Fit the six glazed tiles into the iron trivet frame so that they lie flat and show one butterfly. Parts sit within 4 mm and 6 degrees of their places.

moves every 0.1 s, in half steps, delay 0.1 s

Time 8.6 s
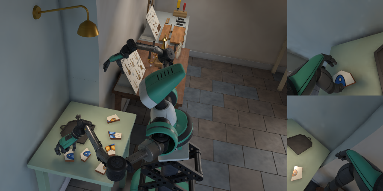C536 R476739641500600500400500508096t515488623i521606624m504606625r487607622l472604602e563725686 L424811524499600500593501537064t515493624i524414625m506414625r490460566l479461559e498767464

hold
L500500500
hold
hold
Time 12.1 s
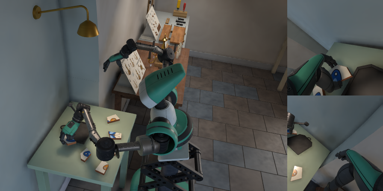C536 R476739641500600500400500508096t515488623i521606624m504606625r487607622l472604602e563725686 L418810552499600499556502583047t515485624i523422625m506422625r490459557l478458551e479764502

L478508582496450504500r500498499e490476648
L482506567498458504500e504494627
L490506547500472502500
L496506526500484502500
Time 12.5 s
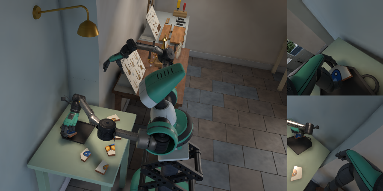C536 R476739641500600500400500508096t515488623i521606624m504606625r487607622l472604602e563725686 L415812566499600496528504596047t515485624i523422625m506422625r490457556l478458551e479762528

hold
hold
hold
hold
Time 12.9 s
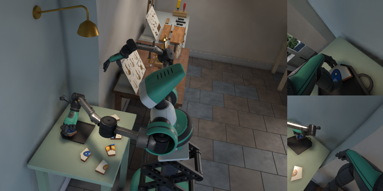C536 R476739641500600500400500508096t515488623i521606624m504606625r487607622l472604602e563725686 L415812567498600496526505597047t515485624i523422625m506422625r490457556l478458551e479762531

hold
L500502500
L500506500498502502500
L500510500
L500512500
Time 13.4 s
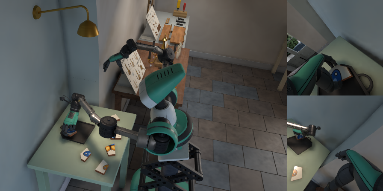C536 R476739641500600500400500508096t515488623i521606624m504606625r487607622l472604602e563725686 L414813567497600495527506596047t515485624i523422625m506422625r490457556l478458551e479763531

L500512500
L500510500
L498506500
L496502498
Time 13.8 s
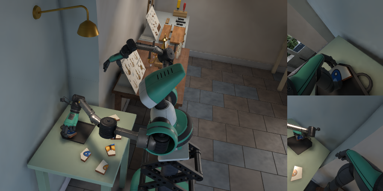C536 R476739641500600500400500508096t515488623i521606624m504606625r487607622l472604602e563725686 L414816567497600495527506596047t515485624i523422625m506422625r490457556l478458551e479764531

L496500498
hold
L498500498
L500498498
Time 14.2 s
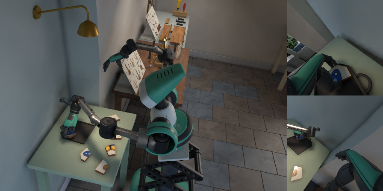C536 R476739641500600500400500508096t515488623i521606624m504606625r487607622l472604602e563725686 L413816567497600495527506596047t515485624i523422625m506422625r490457556l478458551e479764531

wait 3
Lt501483497i499509499m500508498
Lt501500500i500501500m500501500
Lt500501500i500499500m500499500
Lt500501500i500498500m500498500
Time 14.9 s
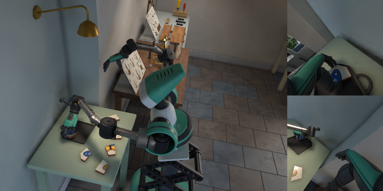C536 R476739641500600500400500508096t515488623i521606624m504606625r487607622l472604602e563725686 L413816566497600495527506596050t515487624i523422625m506422625r490457556l478458551e479764531

Lt500501500i500497500m500498500
Lt500502500i500497500m500497500
Lt500506500i500495500m500495500r500501504l501502502
L500500500t500503500i500497500m500497500l500501503
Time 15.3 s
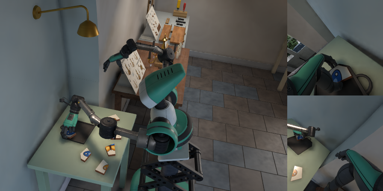C536 R476739641500600500400500508096t515488623i521606624m504606625r487607622l472604602e563725686 L414816567497600495527506596055t515489624i523418625m506419625r490457556l478458551e479764531

Lm500498500r500502507l500502506
Lt500499500
Lr499499503l500500503
Lt500499500r500500502l501500502
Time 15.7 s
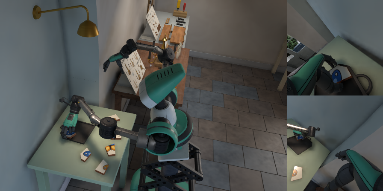C536 R476739641500600500400500508096t515488623i521606624m504606625r487607622l472604602e563725686 L413816567497600495527506596060t515491624i523416625m506416625r490459563l478461557e479764531

Lr500500502
Lr500501502
Ll500500501
L500492500t500506500i500494500m500494500
L500480500t500507500i500492500m500492500
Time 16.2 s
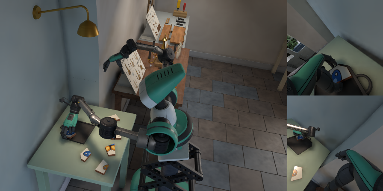C536 R476739641500600500400500508096t515488623i521606624m504606625r487607622l472604602e563725686 L413816567497600495527506596060t515491624i523416626m506416625r490459565l479461559e479764531

L507470493500504500500
L518466482500512500500t500503500e493472447
L532470463502522500500e492460409
L547478446502532498500e501452382
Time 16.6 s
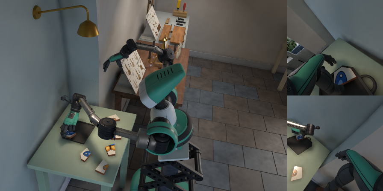C536 R476739641500600500400500508096t515488623i521606624m504606625r487607622l472604602e563726686 L416810564496600495532506595074t515498624i523408626m506408625r490459566l479461559e479761526

L563486431502540498500e516438367
L571492422502544496500e533440362
L576500417503548494500e547460358
L576508417501550494500e557486361
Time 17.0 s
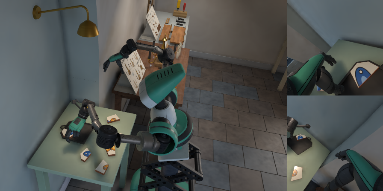C536 R476739641500600500400500508096t515488623i521606624m504606625r487607622l472604602e563725686 L430808548497600498562503579075t515498625i523408626m506408625r490459566l479461559e484748492

L573514422501548494500e564500373
L569516428501542494500
L558516441500536496500
L540512459500526498500
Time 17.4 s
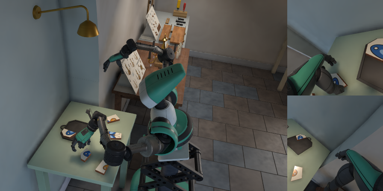C536 R476739641500600500400500508096t515488623i521606624m504606625r487607622l472604602e563725686 L444811533499600500583501556075t515498625i523408626m506408625r490459566l479461559e497750468

L522506476500514498500
L509504491500506498500
hold
L500500500
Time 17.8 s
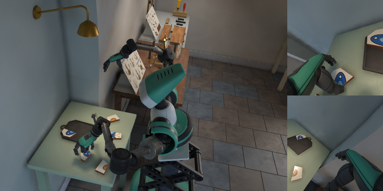C536 R476739641500600500400500508096t515488623i521606624m504606625r487607622l472604602e563725686 L447812530500600500587500550075t515498625i523408626m506408625r490459566l479461559e501751463

hold
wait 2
L500508500500500498500
L502518498500498498500
L502526498500498498500
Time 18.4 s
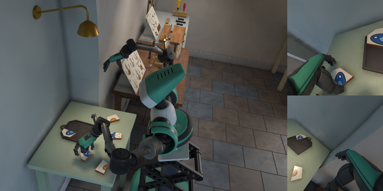C536 R476739641500600500400500508096t515488623i521606624m504606625r487607622l472604602e563725686 L447813529501600500587499550075t515498625i523408626m506408625r490459566l479461559e501751463

L502528500
L502524500
L502516500
L502508500
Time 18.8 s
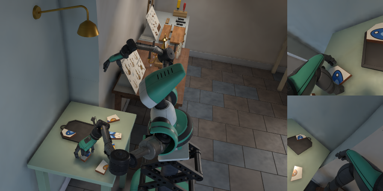C536 R476739641500600500400500508096t515488623i521606624m504606625r487607622l472604602e563725686 L447819529501600500586499551075t515498625i523408626m506408625r490459566l479461559e500754464

hold
L500500500
hold
Lt500498500i500502500m500503500
Lt500495500i500504500m500505500
Li500504500m500505500
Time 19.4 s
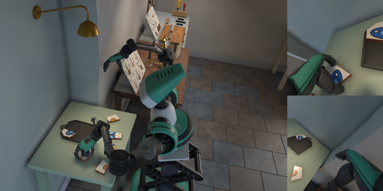C536 R476739641500600500400500508096t515488623i521606624m504606625r487607622l472604602e563725686 L448819529501600500586499551073t515497625i523409625m506410625r490459566l479461559e500754464

Lt500496500i500504500m500505500
Lt500496500i500504500m500505500
Lt500496500i500505500m500505500
Lt500501500i500505500m501500500
Li500505500
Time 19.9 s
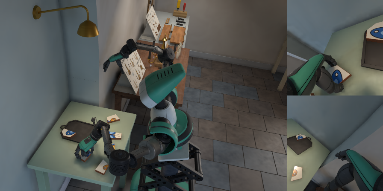C536 R476739641500600500400500508096t515488623i521606624m504606625r487607622l472604602e563725686 L448819529501600500586499551062t515492624i523415625m506416625r490459566l479461559e500754464

Li500505500
Li500505500
Li500505500m499500500
Lt500494500i500502500m499503500
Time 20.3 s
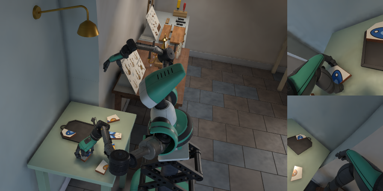C536 R476739641500600500400500508096t515488623i521606624m504606625r487607622l472604602e563725686 L447819529501600500586499551061t515494624i523421626m507415625r490459566l479461559e500754464

Lt501480499i500507499m499509499r500500498l500500498
Lt502468496i499513498m500514497r500500497
L500496500t502468495i499515497m500515497l501500497
L500484500t502467493i498518496m500517496r500500497
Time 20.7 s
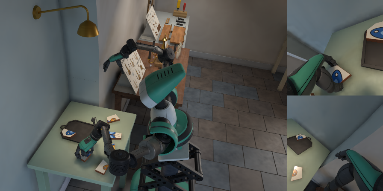C536 R476739641500600500400500508096t515488623i521606624m504606625r487607622l472604602e563725686 L448819529501600500586499551056t515490625i524422626m506417625r490459563l478461558e500754464

L500468502500502500500r500500497l501499498
L494460518500510500500l501499498
L485460537500522500500r500500497l500500498
L472468566500538500500t502467494i499517497l500500498
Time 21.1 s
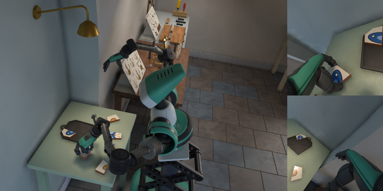C536 R476739641500600500400500508096t515488623i521606624m504606625r487607622l472604602e563725686 L446812533501600500590499544055t515490624i523423625m506418625r490459560l479460554e499752465

L462476587500552502500
L456484604500562504500r500499498l500499498e464492545
L454490610500566504500e463490551
L451492614502566504500
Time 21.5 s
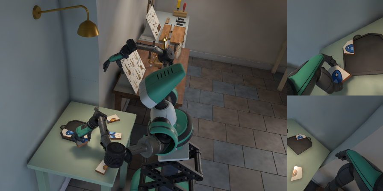C536 R476739641500600500400500508096t515488623i521606624m504606625r487607622l472604602e563725686 L439809550500600499600500510055t515491624i524423625m507418625r490459558l478459552e494750471

L451496614504568504500r500499499l500499499
L451504614504568504500
L452508612504568502500e464518565
L454510604504562502500r499499499e468520567
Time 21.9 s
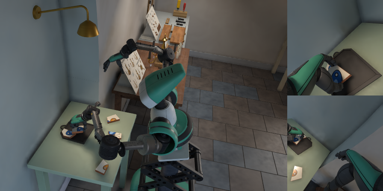C536 R476739641500600500400500508096t515488623i521606624m504606625r487607622l472604602e563725686 L428809577499600501590501457055t515491624i524423625m507418625r490458557l478458551e484752488

L460510591504554504500e472524566
L472508568504540504500
L482506545504528502500
L490500521
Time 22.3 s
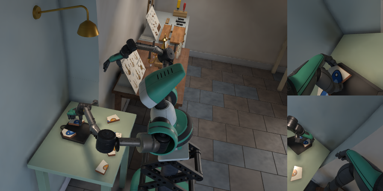C536 R476739641500600500400500508096t515488623i521606624m504606625r487607622l472604602e563725686 L422811592498600503573503432055t515491624i524423625m507418625r490457556l478458551e480757499

hold
hold
hold
L500500500
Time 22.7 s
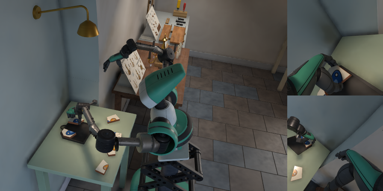C536 R476739641500600500400500508096t515488623i521606624m504606625r487607622l472604602e563725686 L421811593498600504572504430055t515491624i524423625m507418625r490457556l478458551e480757500

hold
hold
hold
L498502496500500498500
L497508494503500494500
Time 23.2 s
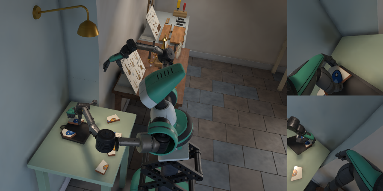C536 R476739641500600500400500508096t515488623i521606624m504606625r487607622l472604602e563725686 L421812593499600504572504431055t515491624i524423625m507418625r490457556l478458551e480758500

L496514496
L498516498
L500516500500498500500
L500514500t503467494
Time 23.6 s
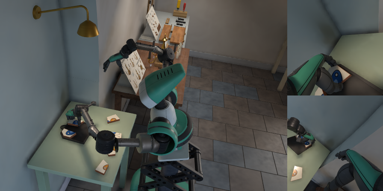C536 R476739641500600500400500508096t515488623i521606624m504606625r487607622l472604602e563725686 L420815592501600505572503431055t515491624i524423625m507418625r490457556l478458551e479760500

L500510502
L498506504
hold
L500500504
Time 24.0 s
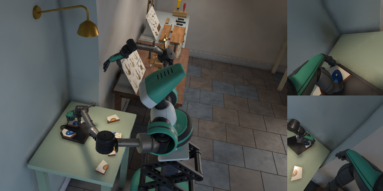C536 R476739641500600500400500508096t515488623i521606624m504606625r487607622l472604602e563725686 L420816593501600505573503431055t516491624i524423625m507418625r490457556l478458551e479760500

hold
L500502502
hold
hold
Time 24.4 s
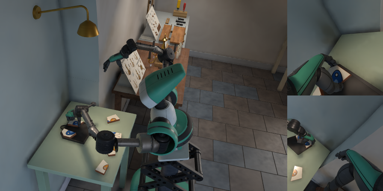C536 R476739641500600500400500508096t515488623i521606624m504606625r487607622l472604602e563725686 L420816593500600505573503431055t516491624i524423625m507418625r490457556l478458551e479761501

Lt501483499i499509499m500508499
Lt500499500i500500501m500501500
Lt500501500i500499500m500499500
Lt500501500i500498500m500498500
Li500497500m500497500
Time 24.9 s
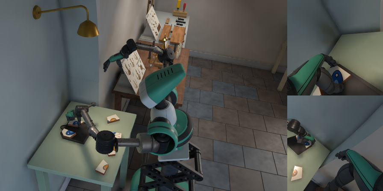C536 R476739641500600500400500508096t515488623i521606624m504606625r487607622l472604602e563725686 L420816593500600505573503431059t516494624i524422626m507418625r490457556l478458551e479761501

Lt500501500i500497500m500496501
Lt500505500i500488500m500490501r500501502l501502502
Lt499503499i500487499m500489500r500502506l500501503
Lt499501499i500493499m500489500l501502505
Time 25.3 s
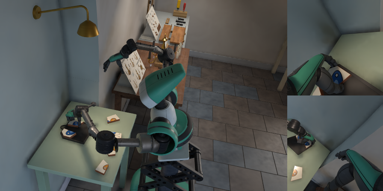C536 R476739641500600500400500508096t515488623i521606624m504606625r487607622l472604602e563725686 L420816593500600505573503431069t516497625i524414626m507412625r490458557l478459552e479761501

Lt499499500i500499500m500497500l500500504
Lm500504500r500500502l500500502
Lt500499500m500506500r500500502l500500502
Lt500499500
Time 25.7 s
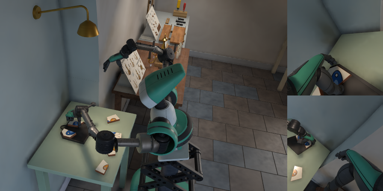C536 R476739641500600500400500508096t515488623i521606624m504606625r487607622l472604602e563725686 L420817593501600505573503431073t515497624i524410626m507408625r490459563l478460557e479761501

L500498500r500500502
Lr500500502l501500501
hold
L500496500t500502500i500498500m500497500
L500486500t500508500i500492500m500492500r500500501l500501501
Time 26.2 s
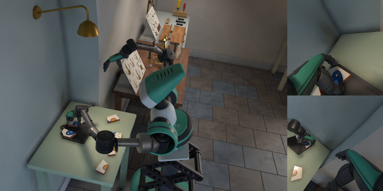C536 R476739641500600500400500508096t515488623i521606624m504606625r487607622l472604602e563725686 L420817593501600505573503431071t515496624i524410626m507411625r490459565l479460559e479761501

L502476498500502500500t500509500i500492500m500491500
L512470497500510500500
L523470494500522500500
L539478488498540500500e507500472
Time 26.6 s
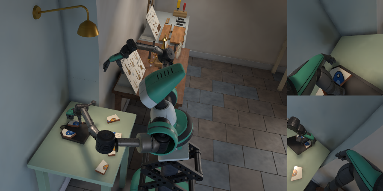C536 R476739641500600500400500508096t515488623i521606624m504606625r487607622l472604602e563725686 L422811593501600505567503426088t515505624i524402626m507402625r490460566l478461559e480759499

L554488483498552500500e509508465
L564492482498562500500e509518465
L568494480500566500500e509524469
L570498478498568500500e506526476
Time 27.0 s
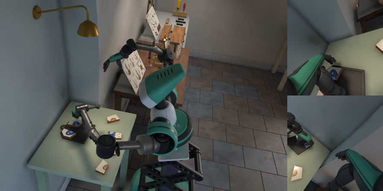C536 R476739641500600500400500508096t515488623i521606624m504606625r487607622l472604602e563726686 L434809589502600503531502405089t515505624i524402626m507401625r490460566l478461559e481762492

L570498478498570500500e505524484
L572502481498570500500e503522490
L572502481498568498500e502518496
L572504481498568498500e500518500
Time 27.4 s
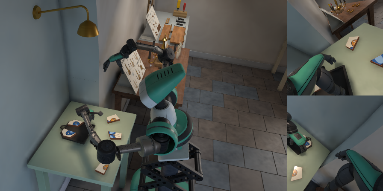C536 R476739641500600500400500508096t515488623i521606624m504606625r487607622l472604602e563725686 L449809584502600501483502402089t515505624i524402626m507401625r490460566l478461559e482767489

L570502480498570500500e500514502
L570508480498570500500e497514508
L570508480498568500500e497512510
L572510481498568500500e497512512
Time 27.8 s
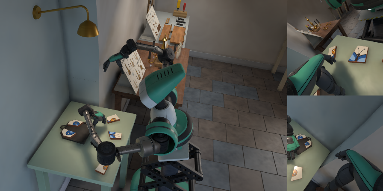C536 R476739641500600500400500508096t515488623i521606624m504606625r487607622l472604602e563725686 L461810580501600500443501418089t515505624i524402626m507401625r490460566l478461559e482769489

L572510479498568500500e495510514
L572512481500570500500e495508516
L570514480500568500500e495508516
L564512482498562500500
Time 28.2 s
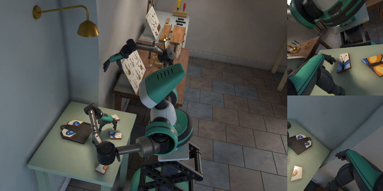C536 R476739641500600500400500508096t515488623i521606624m504606625r487607622l472604602e563725686 L476812576500600501411500455089t515505624i524402626m507401625r490460566l478461559e482771491

L558512483498556500500
L543508488498542500500
L529506493498528500500
L514502495
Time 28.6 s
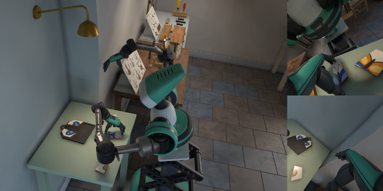C536 R476739641500600500400500508096t515488623i521606624m504606625r487607622l472604602e563725686 L487814573500600500400500490089t515505624i524402626m507401625r490460566l478461559e481772495

L506500499500504498500
hold
L500500500500500500500
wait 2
L502506502
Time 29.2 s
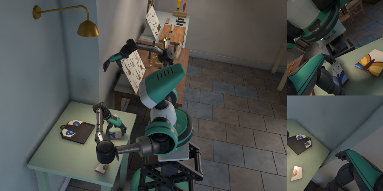C536 R476739641500600500400500508096t515488623i521606624m504606625r487607622l472604602e563725686 L488814572500600500400500492089t515505624i524402626m507401625r490460566l478461559e481773495

L504512502
L504518502
L504518502
L502516502498498500500
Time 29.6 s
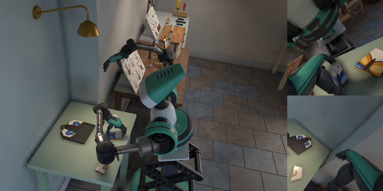C536 R476739641500600500400500508096t515488623i521606624m504606625r487607622l472604602e563725686 L488816573500600500400500492089t515505624i524402626m507401625r490460566l478461559e481774495

L500512500e500498500
L500506500500500500500
hold
hold
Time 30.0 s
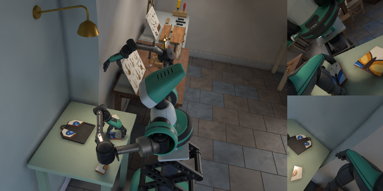C536 R476739641500600500400500508096t515488623i521606624m504606625r487607622l472604602e563725686 L488819573500600499400500492089t515505624i524402626m507401625r490460566l478461559e481774495

hold
Lt500494500i500504500m500505500
hold
Lt500494500i500504500m500505500
Lt500494500i500504500m500505500
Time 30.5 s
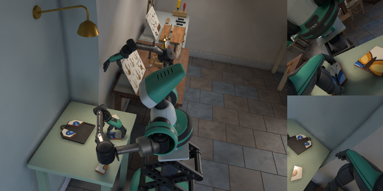C536 R476739641500600500400500508096t515488623i521606624m504606625r487607622l472604602e563725686 L488819573500600499400500492078t515499624i524406626m507406625r490460566l478461559e481774495

Lt500494500i500504500m500505500
Lt500499500i500504500m500505500
Lt500499500i500499500m500501500
Lt500486500i499504500m500506500r500500499l501500499
Lt501472499i499510500m500511499r500500497l501500497
Lt502464496i499516500m499516498
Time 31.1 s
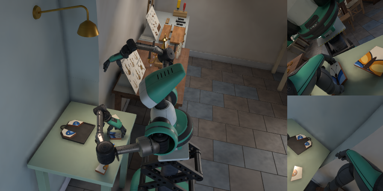C536 R476739641500600500400500508096t515488623i521606624m504606625r487607622l472604602e563725686 L488819573500600499400500492072t515496624i524410625m507408625r490460565l479461558e481774495

L500490500t502466496m499517498r500500497
L500476500i499517500m499518498r500500497l501499497
L496464500500494500500
L488462501500484500500r500500497
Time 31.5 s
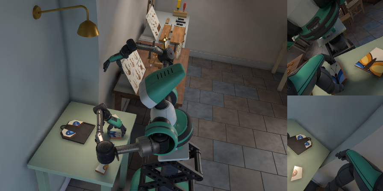C536 R476739641500600500400500508096t515488623i521606624m504606625r487607622l472604602e563725686 L488815573500600500400500490071t515495625i524410626m506409625r490460561l479460555e481773495

L474468502500468500500t501466495r500499497l500500498
L459476504500452500500e506486474
L447484505502442500500e511488469
L441490505502434500500r500499498l500499498e513492465
